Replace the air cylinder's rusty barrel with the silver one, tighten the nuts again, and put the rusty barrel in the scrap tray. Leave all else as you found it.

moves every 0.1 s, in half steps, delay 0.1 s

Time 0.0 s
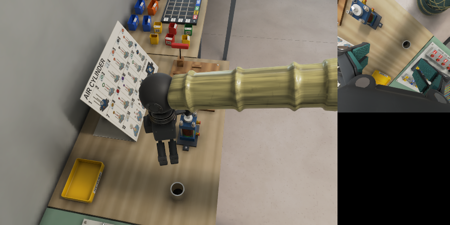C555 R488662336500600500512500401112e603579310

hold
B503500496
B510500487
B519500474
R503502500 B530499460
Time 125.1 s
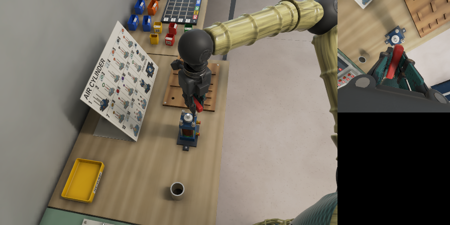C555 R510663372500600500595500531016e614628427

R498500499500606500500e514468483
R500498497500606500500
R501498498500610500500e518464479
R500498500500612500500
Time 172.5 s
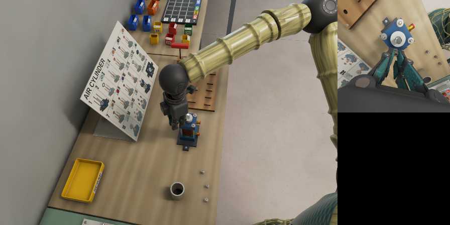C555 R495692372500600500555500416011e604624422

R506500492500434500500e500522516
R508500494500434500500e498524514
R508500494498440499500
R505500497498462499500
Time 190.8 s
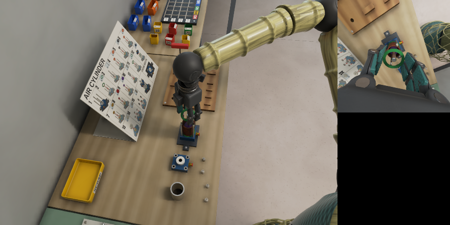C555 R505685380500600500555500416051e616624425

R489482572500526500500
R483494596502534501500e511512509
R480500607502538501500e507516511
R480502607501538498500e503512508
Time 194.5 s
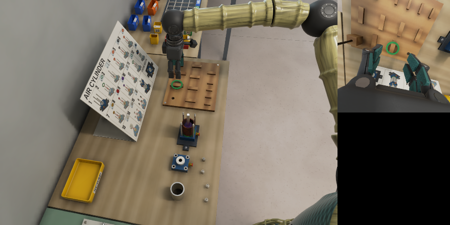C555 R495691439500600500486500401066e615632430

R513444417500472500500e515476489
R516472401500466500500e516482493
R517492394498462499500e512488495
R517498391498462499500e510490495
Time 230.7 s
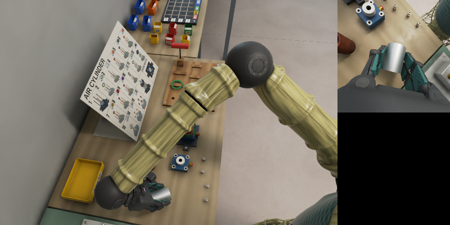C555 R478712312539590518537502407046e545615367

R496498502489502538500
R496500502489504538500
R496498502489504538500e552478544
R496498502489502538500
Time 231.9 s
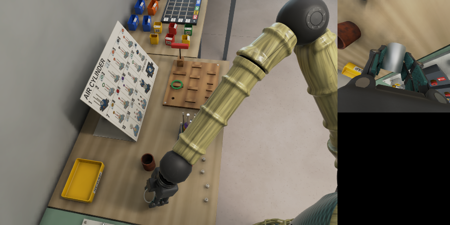C555 R475712313459591494527506404046e577599385

R497498503488502532500
R497498503489502528500e527460462
R499500502492502525500
R500500500492500525500e505532549
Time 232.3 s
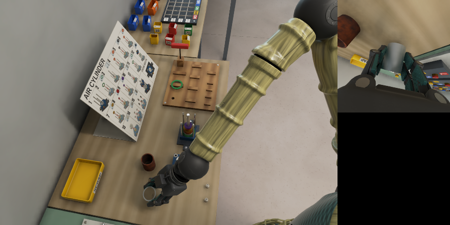C555 R474712313440579487525504403046e583592380

R497500503489502528500
R495504506487502531500
R496506502487500534500
R496514499491500529500
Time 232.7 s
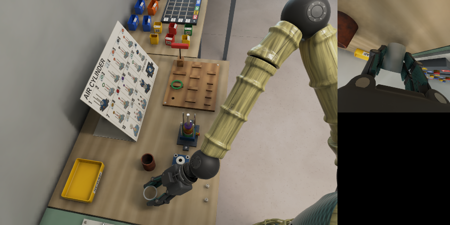C555 R474713313425563482524501403046e582613404

R497528503494502516500
R497532500
R500524497
R501514498
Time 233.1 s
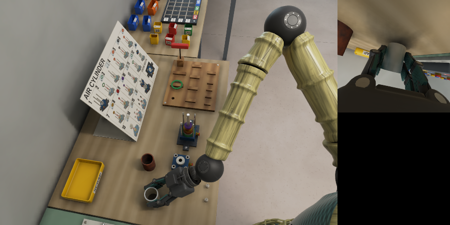C555 R474718314420557481523500403046e578626412

hold
hold
hold
R500502500500500500519
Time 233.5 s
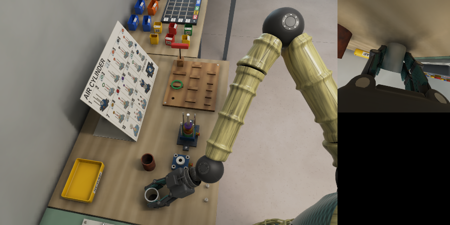C555 R474719314420557481523500403046e578626412

hold
hold
hold
hold
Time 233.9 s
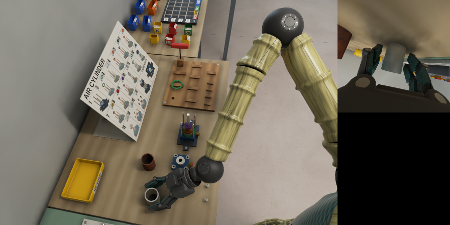C555 R474719314420557481523500403066e578627412

hold
R498482499
R498466499501498498500e520460480
R498456499506496490500e529418451
R498456499511496481500e530394428
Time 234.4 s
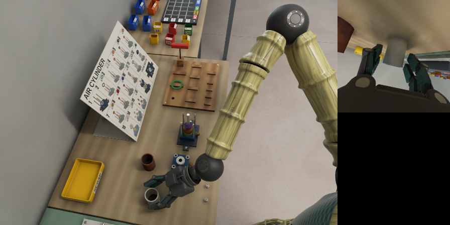C555 R474713314422560481525501403066e581618408

R497466497515494473500e524390410
R497478497516492472500e517388388
R498486499515492473500e511404391
R498486499514494475500e503444429
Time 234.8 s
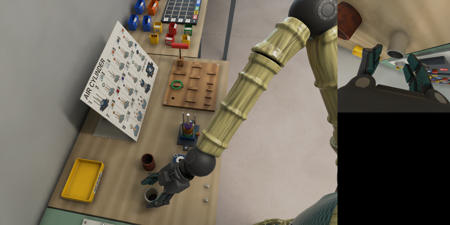C555 R473708314436575485530507405066e585596387

R497490500512492474500e492486475
R496492502513490472500e480512502
R497490497513490469500e474520509
R498488496514488468500
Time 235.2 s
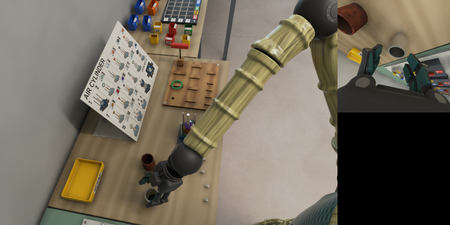C555 R472705314454588489538509408066e582596385

R500488497512488468500
R500490500512488468500
R497488500512488468500
R497486497512488468500
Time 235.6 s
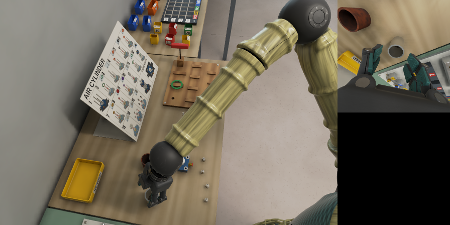C555 R472703314476597494548507413066e574602385

R497490497509488468500
R498488499508488470500
R497490500508490475500
R498494499
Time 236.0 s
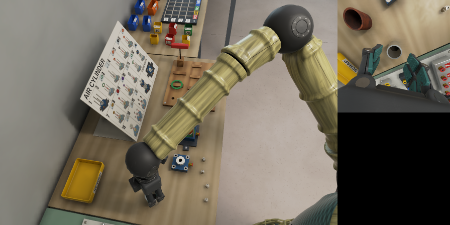C555 R472700313498600499556501417066e565605381

R501500498501498496500
hold
hold
R498500499
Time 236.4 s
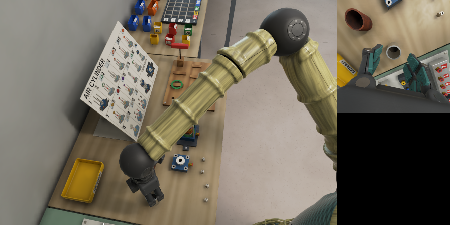C555 R472700313500600500557500418066e564605381

hold
hold
R500514500e495508506
R503528500e492512506
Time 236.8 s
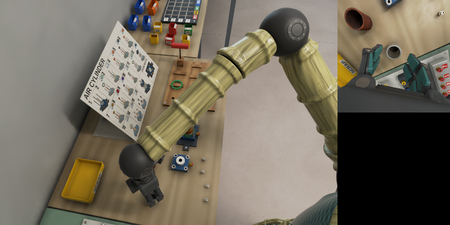C555 R472701313500600500557500418066e564606381

R503538500e489512504
R503538500e489510501
R501534498e489510501
R500530500e490510502
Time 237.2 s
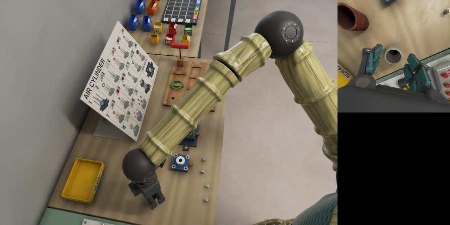C555 R472709313500600500557500418066e561609382

R499518502
hold
hold
hold
R500500500500500500460
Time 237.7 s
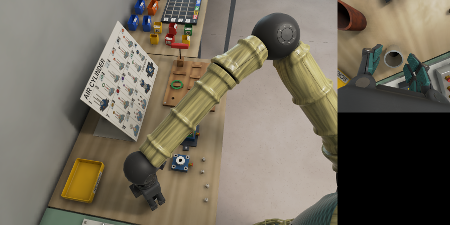C555 R472711313500600500557500418066e561609382

R500500500500500500460
R501498498500500500460
R501498498500500500460
R500500500500500500490
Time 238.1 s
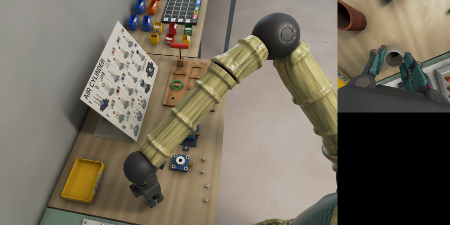C555 R472711313500600500557500418045e561609382

R500500500500500500490
R500500500500500500490
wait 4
R500480500
R500458500
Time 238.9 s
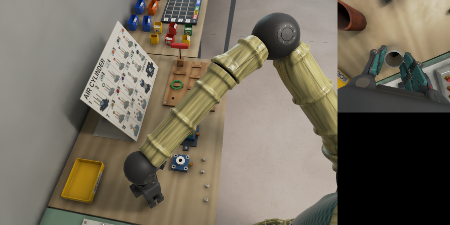C555 R472710313500600500557500418045e561609382

R500428500e524480497
R501406498e528476498
R501392498e531470495
R500386500e530468489
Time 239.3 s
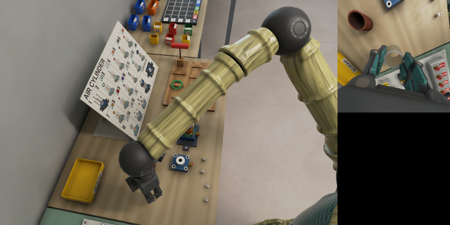C555 R472691314500600500557500418045e567603381

R500386500e530472489
R505394510e531476495
R522430542e544486522
R540472579e561498552
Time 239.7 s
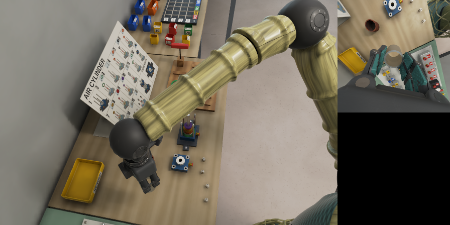C555 R474670317500600500557500418045e575598382

R550496601e571508568
R552500605e572514570
R553500601e573516565
R552500599e571518561
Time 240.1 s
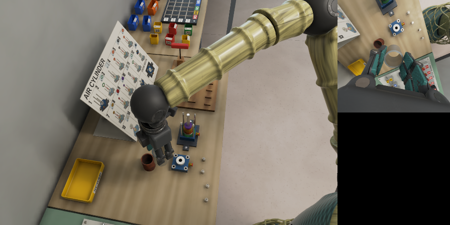C555 R485670339500600499557500418045e591601397

R552500602e573522560
R552500602e574524555
R550500601e572526551
R550500598e572528548
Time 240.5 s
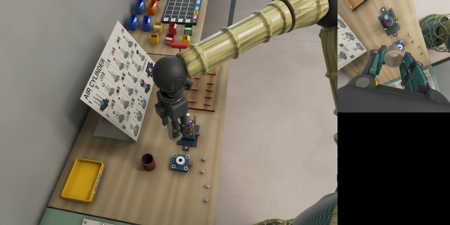C555 R496670361500600499557500418045e607606409

R549506594e567532544
R544514585e558532539
R524534552e532526527
R508554518e506520518
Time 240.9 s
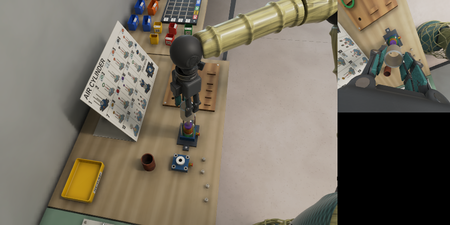C555 R505673378500600499557500418045e619613418

R498562499e492516512
R498558496e492516512
R501554498
R500550500
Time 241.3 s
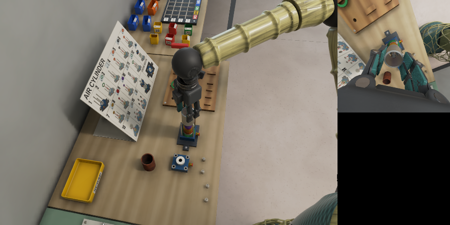C555 R505686378500600500557500418045e617617420

R498540499
R500530497
R501526498
R500524500
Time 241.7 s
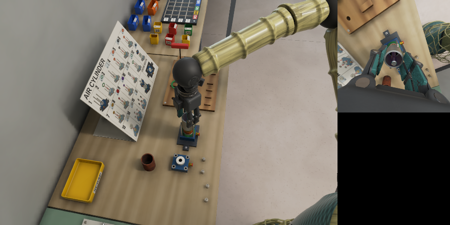C555 R505694378500600500557500418045e616618421

R500514500
hold
hold
hold
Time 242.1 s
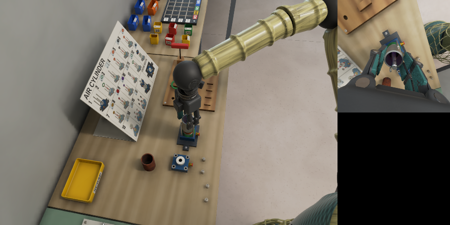C555 R505696378500600500557500418045e616619421

hold
R500504497
R500508497e498508506
R498510499
R500510500
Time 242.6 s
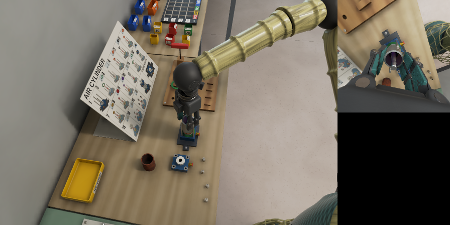C555 R505697378500600500557500418045e615620422

R500514500
R499518502
hold
hold
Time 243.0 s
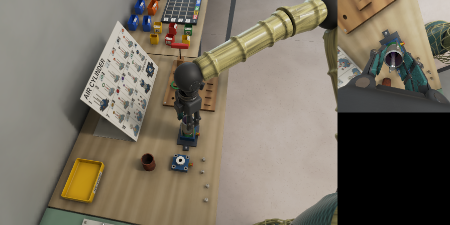C555 R505697378499600500557501418045e615620422

R499508502
R499500502
R499498502
R499500502
R497502500
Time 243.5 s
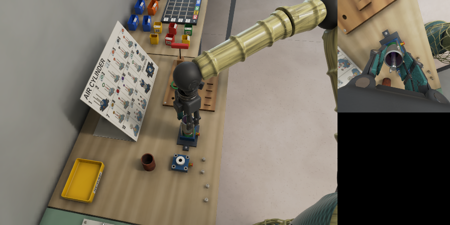C555 R505697378500600500557500418045e615620422

R497506500
R498510499
R500514500
hold
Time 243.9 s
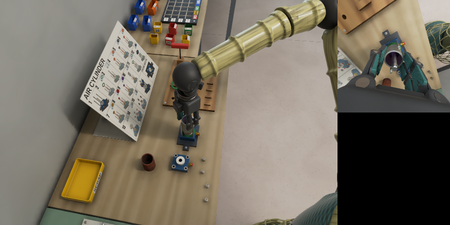C555 R504698378500600500557500418045e615620422

hold
hold
R498512499
R498520499
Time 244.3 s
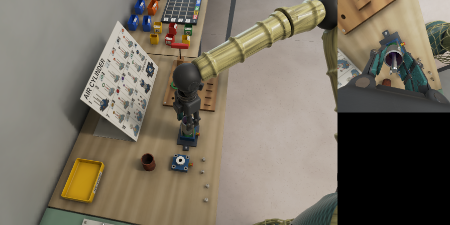C555 R505699378500600500557500418045e615620422

R500524500
R500522500
R500522500e498514509
R501522498
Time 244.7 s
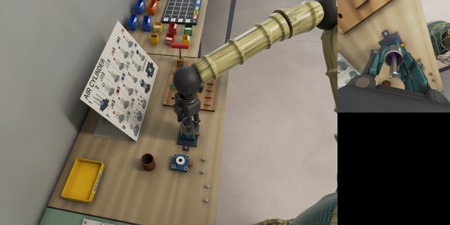C555 R505702378500600500557500418045e614621423

hold
R500514500
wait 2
R500506500
R500500500
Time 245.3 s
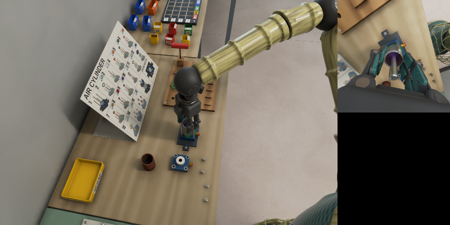C555 R505703378500600500557500418045e614622423

R500498500
hold
hold
R498498499500500500519
hold
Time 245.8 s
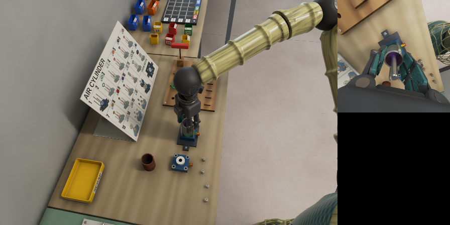C555 R505703378500600500557500418045e614621423

hold
R501500498
hold
hold
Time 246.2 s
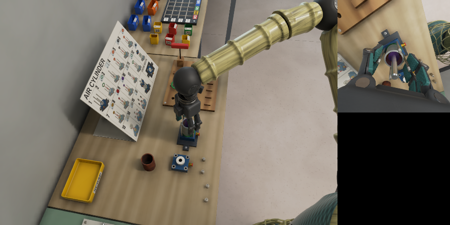C555 R505702378500600500557500418064e614621423

hold
hold
R500482500500500500503
R500460500500500500503
R500432500e512482489
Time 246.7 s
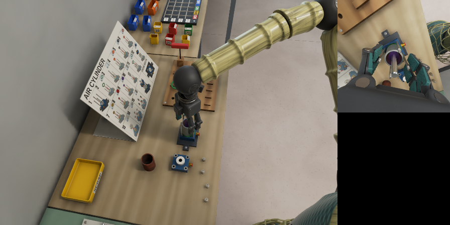C555 R505698379500600500557500418067e615620422

R499418504502502501500e515480489
R493426533500512500500e516484493
R488450566500524500500e514494499
R485476595500534500500e512504505
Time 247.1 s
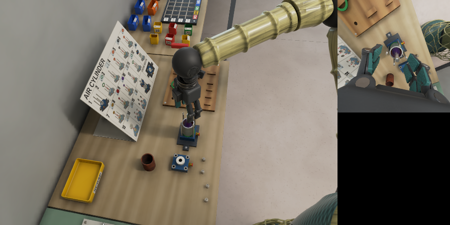C555 R503684386500600500549500413067e619617421

R483494606501538498500e506510508
R482500608501538498500e501512508
R482502608501538498500e498512506
R482500608502540501500e495510506
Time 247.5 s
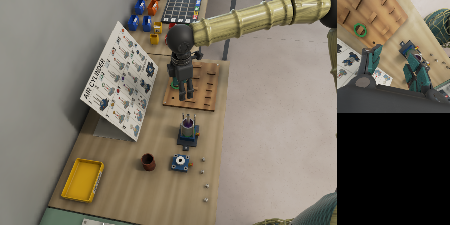C555 R500683409501600499523499403067e619619423

R482502608502540501500e490510505
R483508606503538500500e483510504
R481520602503536500500e479514506
R484544589503532500500e478522510
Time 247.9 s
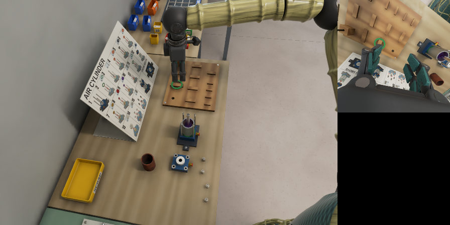C555 R496684432500600499495499400067e616622424

R487572571503526500500e480528514
R492590543502516501500e487532518
R497592516e493530518
R500576503e494524513
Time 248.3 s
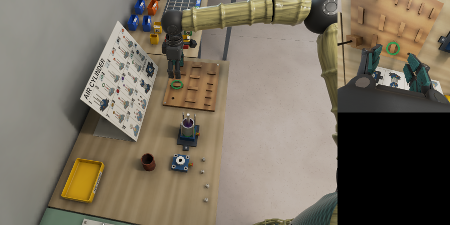C555 R494701442500600499482499402067e613629427

R500550497e495516509
R500524497e499508504
Re499504502
hold
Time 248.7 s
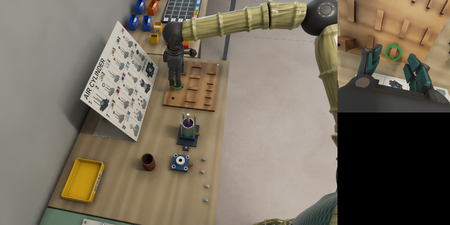C555 R494708442500600500482500402067e612631428

hold
hold
R498514499
R498528499
R500538500
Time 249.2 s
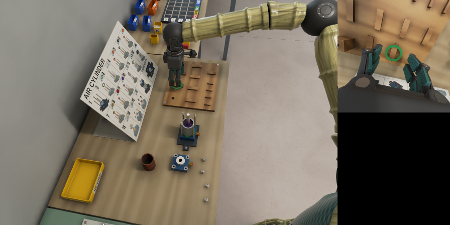C555 R494711442500600500482500402067e612632429

R500540500
R500534500e495516509
R498526499e496514507
R501516498e497508503
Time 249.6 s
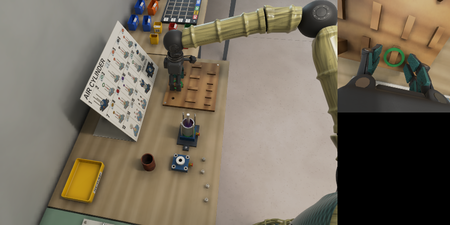C555 R494719443500600500482500402067e611634430

Re500502500
hold
hold
R498498499500500500479
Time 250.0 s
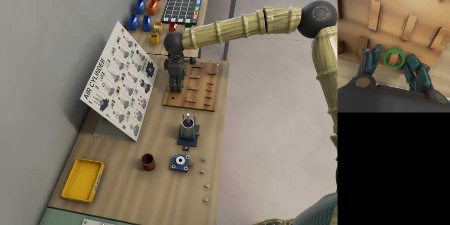C555 R494720442500600500482500402067e611635430

hold
hold
hold
hold
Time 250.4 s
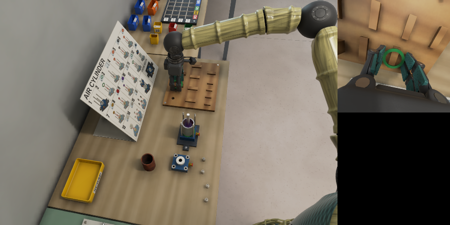C555 R494720442500600500482500402051e611635430

hold
R501482498500500500493
R500460500500500500504
R498430499e506478490
R500410497e508474488
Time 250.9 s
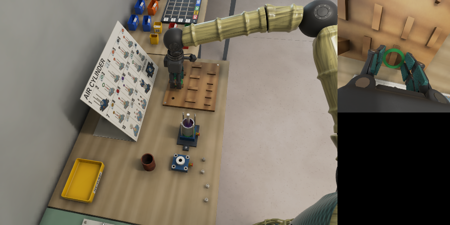C555 R494712443499600500482500402051e612632429

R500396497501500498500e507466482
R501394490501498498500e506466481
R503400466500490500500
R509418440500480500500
